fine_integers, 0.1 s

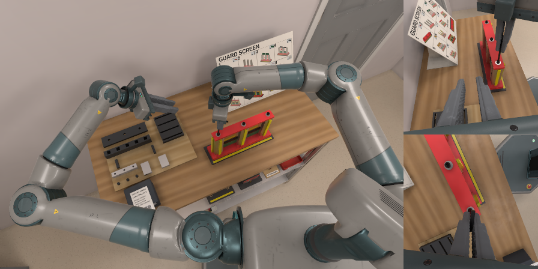R 490 182 273, -1 0 -100, -99 16 1, 5. L 523 360 353, 29 -64 -71, -91 -41 0, 22. Base. Camera 24 229 1084, 46 3 -89, 1 -100 -3
48981,18219,27278,20234,-23888,-55,539,52348,36005,35264,21600,-13960,8949,2168,0,0,0

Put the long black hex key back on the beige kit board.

49000,18237,27786,20662,-23518,-34,14,52352,35994,35254,21609,-13969,8952,2168,-6,-1,-2
